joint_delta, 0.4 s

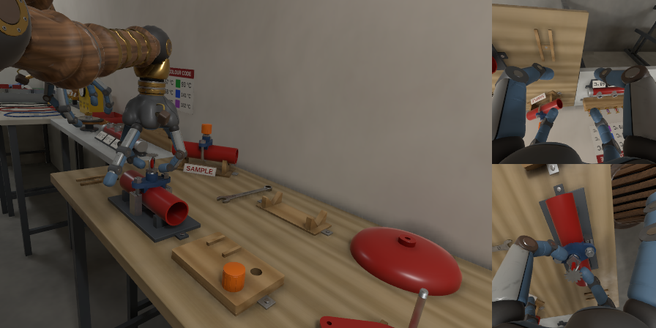R joints 1 13 -41 88 8 -98 -79, 531 45 997, 0 -1 -100, -50 87 -1, 38, tips 0 -29 163, 146 0 158, 0 29 163, -146 0 157. L joints -63 49 127 123 -16 -75 -120, 499 406 1087, 39 15 -91, -70 69 -19, 110, tips 0 65 179, 64 0 179, 0 -65 179, -65 0 178. Torso joints 720. Base. Camera 199 -593 1238, 69 67 -29, 71 -69 9

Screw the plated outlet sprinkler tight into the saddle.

R501499499500500500495474t500513500i499500500m500486500r501500501 L500500500500500500500501t500500500i500500500m500500500r500500500 B500500500
